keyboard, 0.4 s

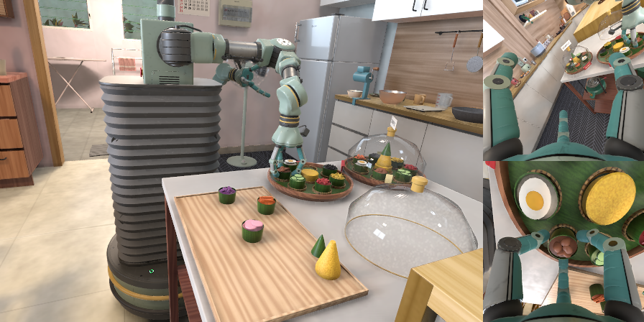R 155 349 871, 0 100 0, 20 0 -98, 50, tips 0 -33 147, 28 16 147, -30 17 147. L 102 112 1334, 75 7 -66, -66 12 -74, 142, tips 0 82 147, 71 -41 147, -71 -41 147. Base. Camera 1110, 2 35 94, 100 -5 0

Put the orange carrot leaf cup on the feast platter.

R> a1 r39 s3 e1
